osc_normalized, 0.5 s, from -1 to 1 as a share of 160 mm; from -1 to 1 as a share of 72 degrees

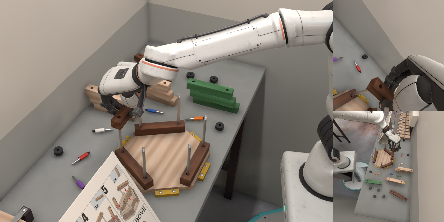R 677 1 187, -4 -31 -95, 96 -26 5, 23, tips 21 44 176, 33 89 178, 10 89 177, -15 61 80, -31 59 72. Base. Camera 424 879 969, 11 -75 -65, -99 -15 0

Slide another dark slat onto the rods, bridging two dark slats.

[-0.001, 0.004, -0.065, 0.000, 0.000, 0.000, 0.87, 0.000, 0.000, 0.000, 0.000, 0.000, 0.000, 0.000, 0.000, 0.000, 0.000, 0.000, 0.000, 0.000, 0.000, 0.000, 0.000, 0.000, 0.000]
